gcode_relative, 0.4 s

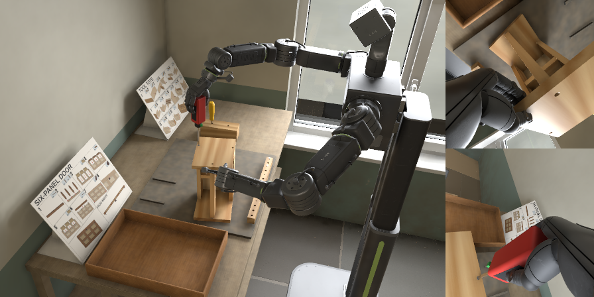R 644 86 1278, 0 4 -100, 64 77 4, 36, tips 9 16 104, 16 63 105, 4 66 105, -12 56 101, -24 60 92. L 508 184 1104, 20 -98 0, 0 0 100, 9, tips 13 -27 104, 21 -49 106, 6 -49 105, -9 -36 47, -18 -35 42. Base. Camera 176 1445 2134, 21 -78 -58, -96 -28 2

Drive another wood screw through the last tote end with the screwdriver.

T1 G91 G1 X-39.9 Y-42.7 Z37.9 A-0.5 B-0.1 C-2.0 S21.0
T1 M100 (thumb) -1.1 0.4 0.3
T1 M100 (ring) -1.2 7.9 2.9
T2 G91 G1 X-0.3 Y0.0 Z0.1 A0.0 B0.0 C0.0 S0.0
